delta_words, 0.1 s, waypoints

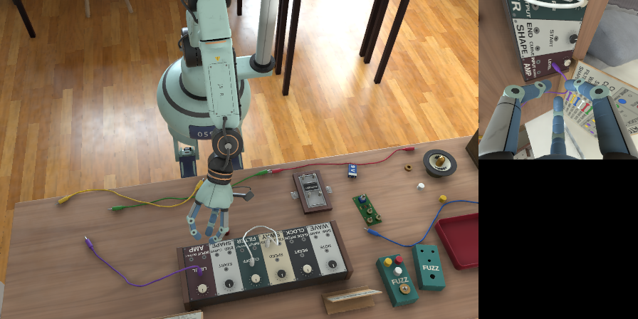R -72 1029 525, -20 79 -58, -21 -61 -76, 25, tips 0 -21 147, 18 10 147, -18 11 147. Base. Camera 1199, 1 80 60, 100 -1 0

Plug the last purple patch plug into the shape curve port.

R left 50 up 20 tipaway 11 ccw 8 tipright 3 close 1t500500500i500500499m501499499 B499499500
